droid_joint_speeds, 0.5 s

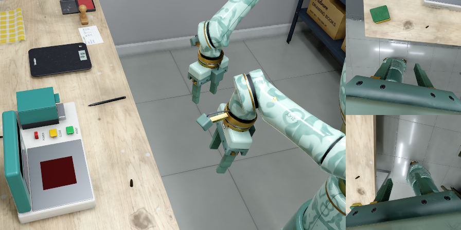R joints 20 55 -51 95 77 -83 -56, 340 -359 1073, 0 0 -100, -92 -39 0, 60. L joints 48 -4 -75 69 66 -99 92, 417 -80 1141, 18 -5 -98, -14 -99 2, 60. Torso joints 693. Camera 746 468 1895, -25 -66 -71, -95 30 6

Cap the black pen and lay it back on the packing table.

[0.21, 0.13, 0.12, -0.29, 0.22, 0.12, -1.13, 0.45, 0.14, -0.19, -0.11, -0.34, -0.20, 0.42, -0.32, 0.45, 0.002]
